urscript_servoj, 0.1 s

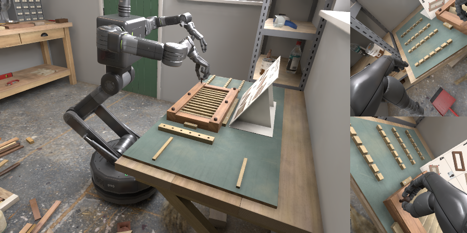R joints 88 3 -91 96 -136 87 -103, 469 107 873, 5 -11 -99, 96 27 2, 8, tips 15 35 124, 24 57 126, 6 58 125, -10 43 56, -22 42 51. L joints 106 101 -88 124 87 -65 14, 373 416 973, 0 -1 -100, -98 19 0, 96, tips 15 13 123, 21 -105 124, 4 -106 125, -12 -106 122, -28 -104 102. Torso joints 240. Base. Camera 622 -1276 1333, -19 86 -47, 97 24 5
servoj([1.5337, 0.0518, -1.5912, 1.6820, -2.3694, 1.5208, -1.7970]) # right
rq_move(234) # right
set_thumb([0.015, 0.035, 0.124]) # right
set_index([0.024, 0.057, 0.126]) # right
set_middle([0.006, 0.058, 0.125]) # right
set_ring([-0.010, 0.043, 0.056]) # right
set_little([-0.022, 0.042, 0.051]) # right
servoj([1.8492, 1.7645, -1.5432, 2.1664, 1.5181, -1.1380, 0.2423]) # left
rq_move(0) # left
set_thumb([0.015, 0.013, 0.123]) # left
set_index([0.021, -0.105, 0.124]) # left
set_middle([0.004, -0.106, 0.125]) # left
set_ring([-0.012, -0.106, 0.122]) # left
set_little([-0.028, -0.104, 0.102]) # left
set_torso([0.240])
set_base([0.000, 0.000, 0.0000])

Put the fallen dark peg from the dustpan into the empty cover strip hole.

servoj([1.5293, 0.0507, -1.5958, 1.6803, -2.3743, 1.5172, -1.7946]) # right
rq_move(255) # right
set_thumb([0.017, 0.044, 0.122]) # right
set_index([0.023, 0.050, 0.123]) # right
set_middle([0.006, 0.055, 0.124]) # right
set_little([-0.022, 0.042, 0.052]) # right
set_ring([-0.012, -0.107, 0.122]) # left
set_base([0.000, 0.000, 0.0002])
